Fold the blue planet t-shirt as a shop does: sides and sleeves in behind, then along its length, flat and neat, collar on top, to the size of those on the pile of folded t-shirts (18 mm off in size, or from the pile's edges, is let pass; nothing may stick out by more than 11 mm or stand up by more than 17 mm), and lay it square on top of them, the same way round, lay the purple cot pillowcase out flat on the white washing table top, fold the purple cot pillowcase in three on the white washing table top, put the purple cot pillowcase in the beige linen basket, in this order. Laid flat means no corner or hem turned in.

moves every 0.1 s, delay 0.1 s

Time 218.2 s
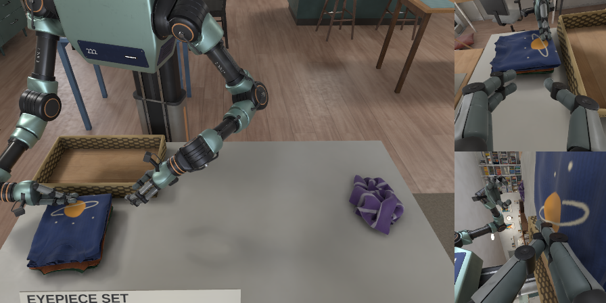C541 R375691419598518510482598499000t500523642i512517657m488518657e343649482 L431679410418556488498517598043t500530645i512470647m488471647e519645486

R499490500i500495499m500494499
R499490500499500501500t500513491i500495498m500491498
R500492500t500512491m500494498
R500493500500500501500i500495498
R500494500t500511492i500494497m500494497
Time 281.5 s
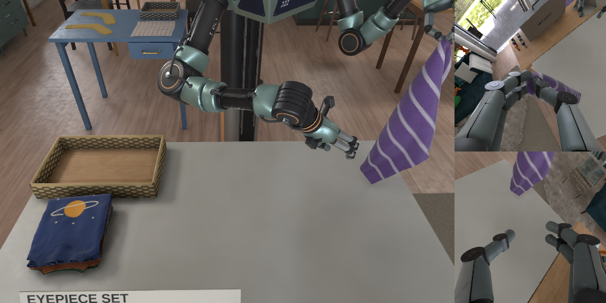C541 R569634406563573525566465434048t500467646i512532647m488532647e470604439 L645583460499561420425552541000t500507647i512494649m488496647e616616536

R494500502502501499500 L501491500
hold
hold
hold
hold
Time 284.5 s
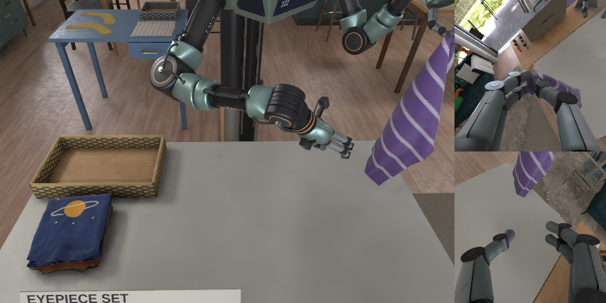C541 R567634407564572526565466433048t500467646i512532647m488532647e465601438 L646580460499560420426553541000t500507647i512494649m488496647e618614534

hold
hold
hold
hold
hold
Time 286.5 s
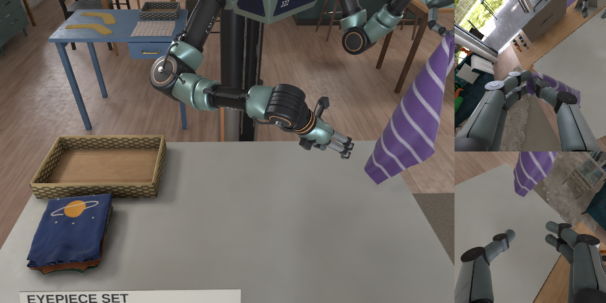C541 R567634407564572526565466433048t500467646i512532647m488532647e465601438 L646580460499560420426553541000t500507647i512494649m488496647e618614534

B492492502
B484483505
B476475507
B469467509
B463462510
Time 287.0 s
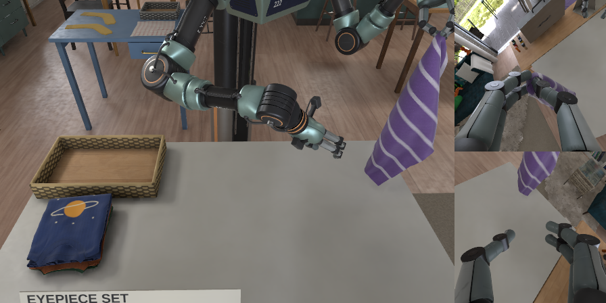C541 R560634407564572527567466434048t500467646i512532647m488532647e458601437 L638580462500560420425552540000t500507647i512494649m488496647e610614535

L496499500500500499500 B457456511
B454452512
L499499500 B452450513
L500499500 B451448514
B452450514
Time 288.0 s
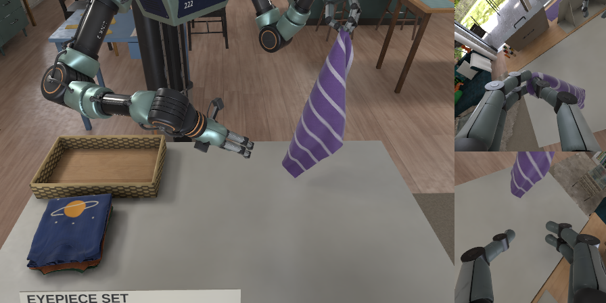C541 R504634407562572532572466440048t500467646i512532647m488532647e403601428 L576580467508560421422554533000t500507647i512494649m488496647e545614539

B478477507
B485484505
B493492502
hold
hold
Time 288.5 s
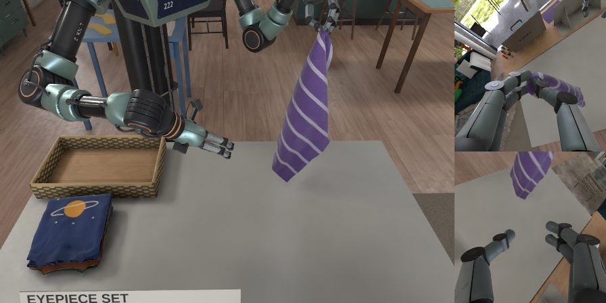C541 R494634406561572533573466441048t500467646i512532647m488532647e390602425 L565580468509560421422553532000t500507647i512494649m488496647e530614539

hold
hold
hold
hold
hold
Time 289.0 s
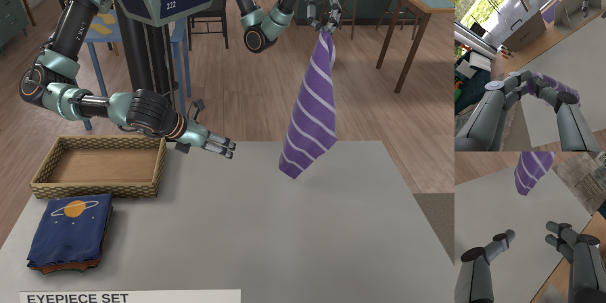C541 R495634406561572533573466441048t500467646i512532647m488532647e390601425 L566580468509560421422553532000t500507647i512494649m488496647e530614538

hold
hold
hold
hold
hold
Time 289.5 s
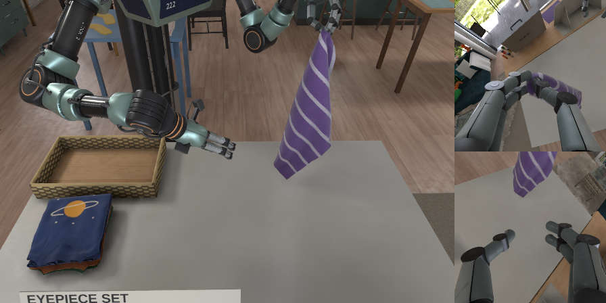C541 R495634406561572533573466441048t500467646i512532647m488532647e390601425 L566580468509560421422553532000t500507647i512494649m488496647e530614538

hold
hold
hold
hold
hold
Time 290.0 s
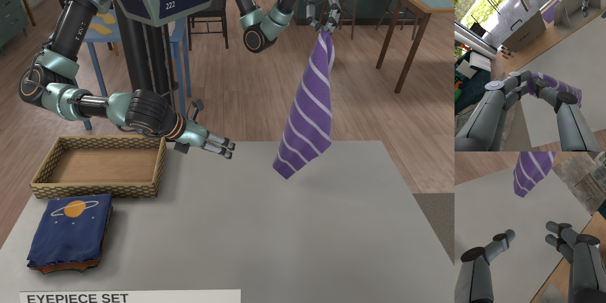C541 R494634406561572533573466441048t500467646i512532647m488532647e390601425 L566580468509560421422553532000t500507647i512494649m488496647e530614538

hold
hold
L504499504500497501500
L510499505499494503500
L514500506499492504500
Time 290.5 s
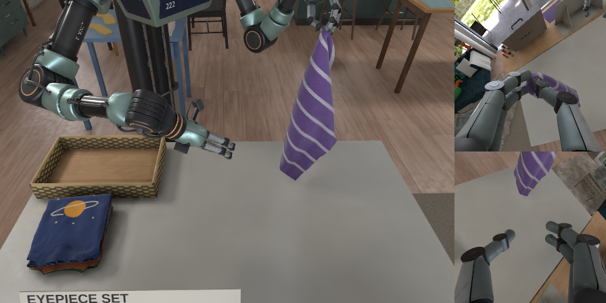C541 R494634406561572533573466441048t500467646i512532647m488532647e390601425 L567580468510560421420552530000t500507647i512494649m488496647e530614539

L516500507499491504500
L517500508499490505500
L517500508499489505500
L517500508499488505500
L518500508499487505500
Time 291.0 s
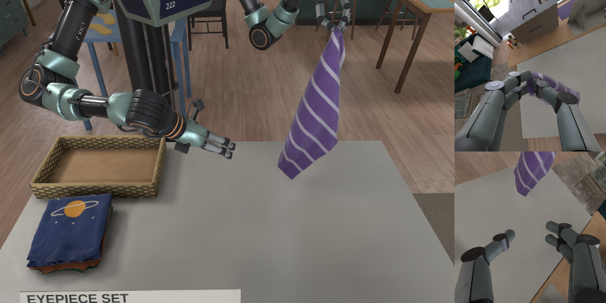C541 R494634406561572533573466441048t500467646i512532647m488532647e390601425 L576581471518560422412546515000t500507647i512494649m488496647e535613544

L519499508498487506500
L519500508498487506500
L518500509499486506500
L517500509499485507500
L516500508499485507500
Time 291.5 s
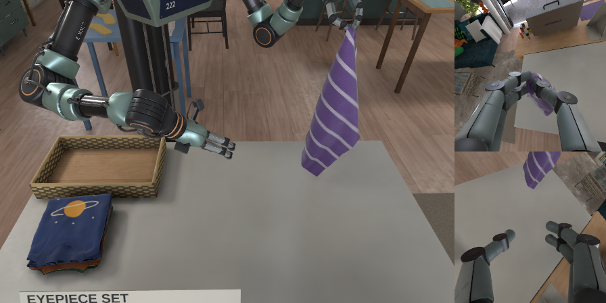C541 R494634406561572533573466441048t500467646i512532647m488532647e390601425 L585581474529561426407537495000t500507647i512494649m488496647e539612548

L514500507499485507500
L513500507499484507500
L511499508498484507500
L508500508497484507500
L506500507497484507500
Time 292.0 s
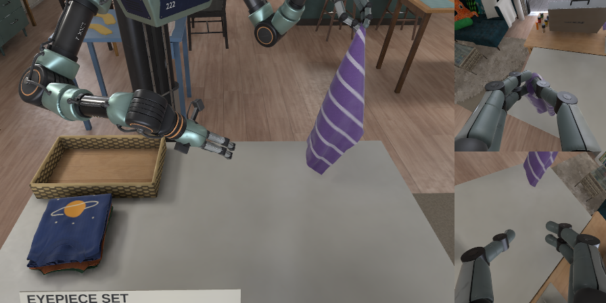C541 R494634406561572533573466441048t500467646i512532647m488532647e390601425 L593581478540564435409523466000t500507647i512494648m488496647e540611546

L505500507496483507500
L505500507495483506500
L505500507494483506500
L504500506494484506500
L504500506494484506500
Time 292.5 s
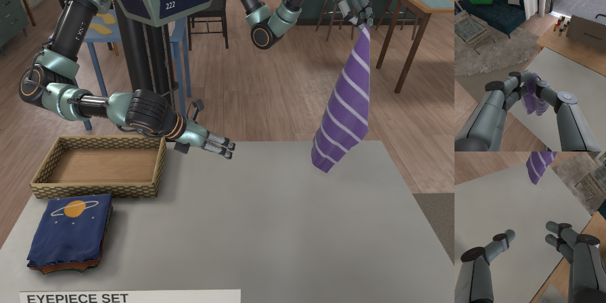C541 R494634406561572533573466441048t500467646i512532647m488532647e390601425 L596582481551565443421509439000t500507647i512494648m488496647e536612543

L503500506494484506500
L503499506495485505500
L502499505495485505500
L502500505495486505500
L502500505495486505500
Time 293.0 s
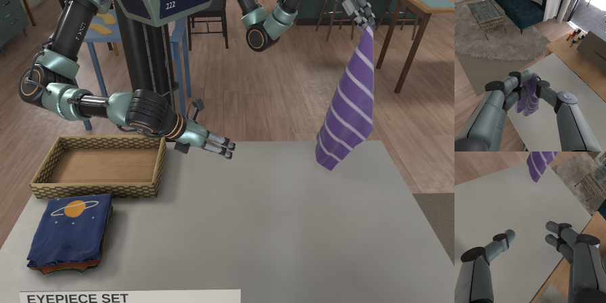C541 R494634406561572533573466441048t500467646i512532647m488532647e390601425 L598582483558565451438496422000t500507647i512494648m488496647e532612537

L501500505495487505500
L501499504495487505500
L500500504496489505500
L500500503497490504500
L500500503497491503500
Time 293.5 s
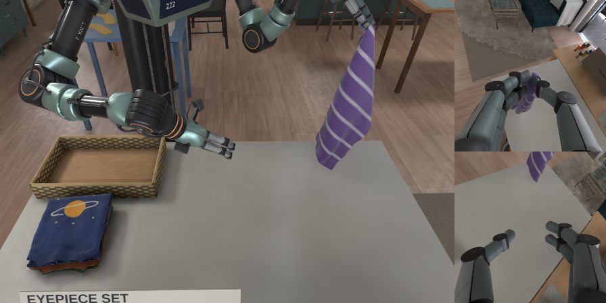C541 R494634406561572533573466441048t500467646i512532647m488532647e390601425 L599583485562567460459483410000t500507647i512494648m488496647e528611532

L500499503497492503500t500492496
L499499503498495502500
hold
L500499502
hold
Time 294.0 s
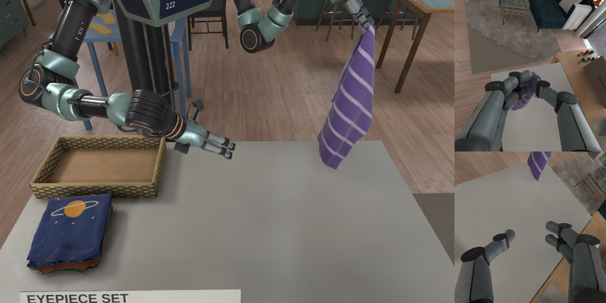C541 R494634406561572533573466441048t500467646i512532647m488532647e390601425 L599583485563568463469479407000t500507647i512494648m488496647e526610529

hold
hold
hold
hold
hold
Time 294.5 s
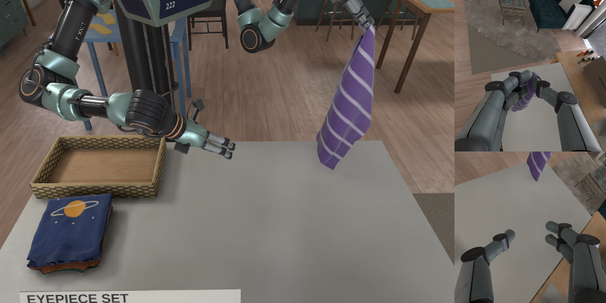C541 R494634406561572533573466441048t500467646i512532647m488532647e390601425 L599583485563568463469479407000t500507647i512495648m488496647e526610529

hold
hold
hold
hold
hold
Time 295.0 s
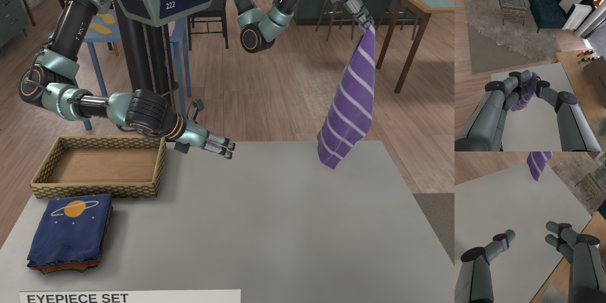C541 R494634406561572533573466441048t500467646i512532647m488532647e390601425 L599583485563568463469479407000t500507647i512495648m488496647e526610529

hold
hold
hold
hold
hold
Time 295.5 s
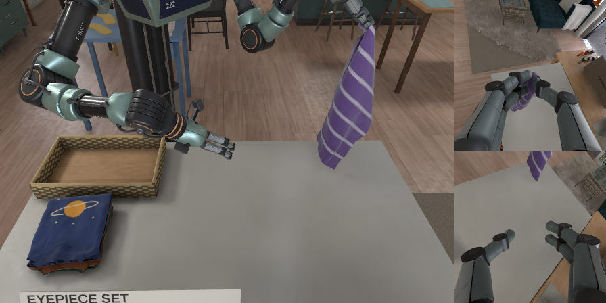C541 R494634406561572533573466441048t500467646i512532647m488532647e390601425 L599583485563568463469479407000t500507647i512495648m488496647e526610529

hold
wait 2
R502499504502501499500 L498498499498500502500
R505499505503502499500 L496498496497501505500
R508499507505503499500 L494498493496502507500
R509498508505503498500 L494498491496503508500
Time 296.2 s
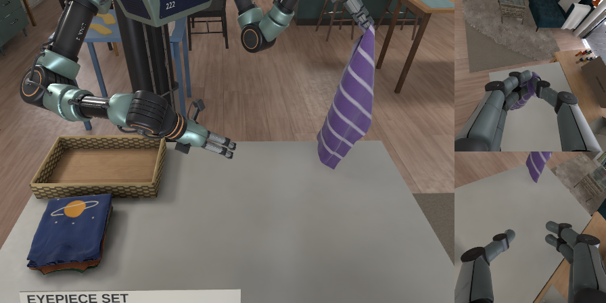C541 R495634407562571534572467439048t500467646i512532647m488532647e390602426 L598583484561569462469476408000t500507647i512495648m488496647e528610529

R510499509506503498500 L493498490495503508500
R510499509506503498500 L493497489494503509500
R511499509507504498500 L492497489494503510500
R512498509508504497500 L492497488494503511500
R513498510508505497500 L491497487493503511500
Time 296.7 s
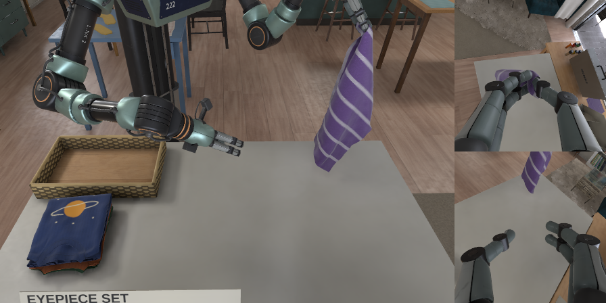C541 R500634410566566538568471433048t500467646i512532647m488532647e394607429 L595582478550573454469465411000t500507647i512495648m488496647e533607529

R513499511508505497500 L491497486493503511500
R513499511508504497500 L491497486493504511500
R513499511508504497500 L490497485493504512500
R514499511508505498500 L490497485492503512500
R514499511509505498500 L491497486492503512500
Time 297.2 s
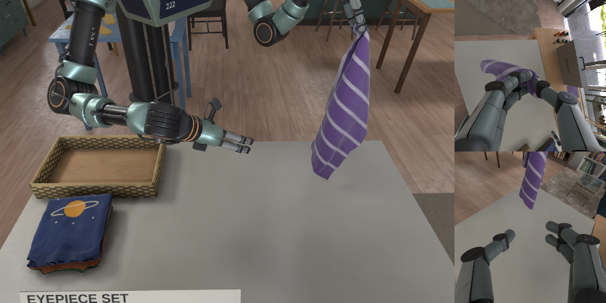C541 R508634415572555541560479423048t500467646i512532647m488532647e399612434 L590581469530576442473449419000t500507647i512495648m488496647e538604529

R514499511509505497500 L491498486493504512500
R513499511508505497500 L491497486493504512500
R512499511508504497500 L491497486493503511500
R512499510508504497500 L491497487493503511500
R511499509507504498500 L491497487493503510500
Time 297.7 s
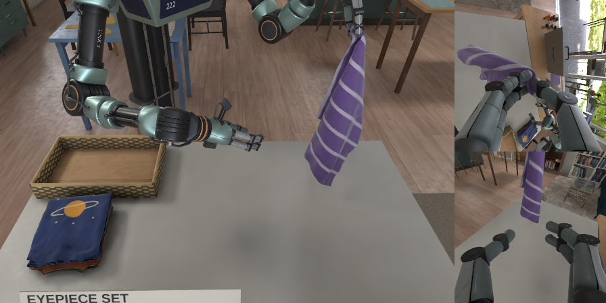C541 R515633420578545543553489416048t500467646i512532647m488532647e404617440 L585580461511572432481434427000t500507647i512495648m488496647e542602531

R511499509507504498500 L492498488494503510500
R510498509506504498500 L493498489495503509500
R509499508506503498500 L493498490495503508500
R508499507505503498500 L493498491495502507500
R507499506504502498500 L494498493496501506500
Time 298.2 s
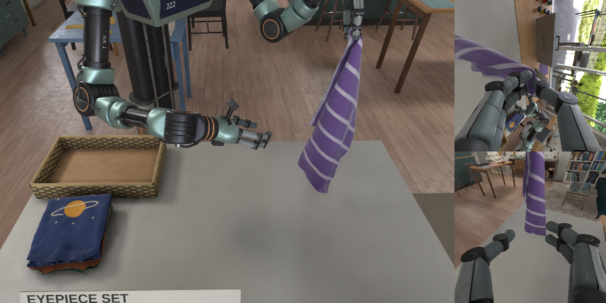C541 R521633424582537542547497412048t500467646i512532647m488532647e409620446 L581579454496566425489425434000t500507647i512495648m488496647e543601531

R503499504502502499500 L496498497497501504500
L498499500
R499499502500500500500
hold
hold
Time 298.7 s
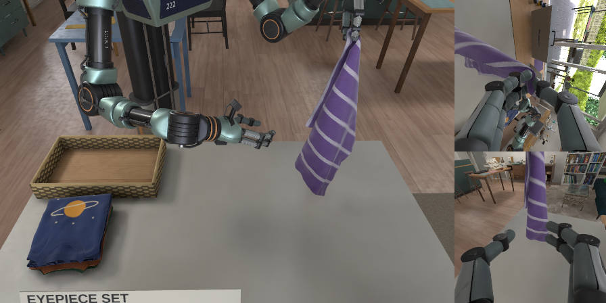C541 R523633425584534542544500410048t500467646i512532647m488532647e410622448 L579579452491563423493422438000t500507647i512495648m488496647e543601531

hold
R499499500
L499499501
hold
hold
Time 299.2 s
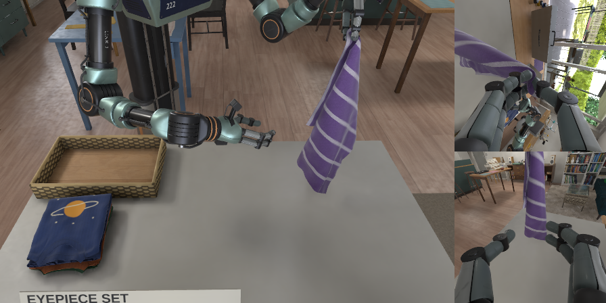C541 R523633425584534542545500411048t500467646i512532647m488532647e410621448 L580579452491563423493422438000t500507647i512495648m488496647e543601531

hold
hold
hold
hold
hold
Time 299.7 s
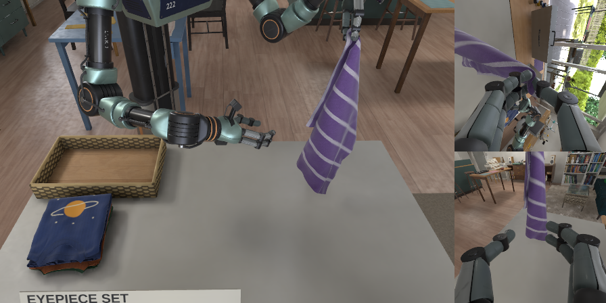C541 R523633425584534542545500411048t500467646i512532647m488532647e410621448 L579579452491563423493422438000t500507647i512495648m488496647e543601531

hold
hold
hold
hold
hold
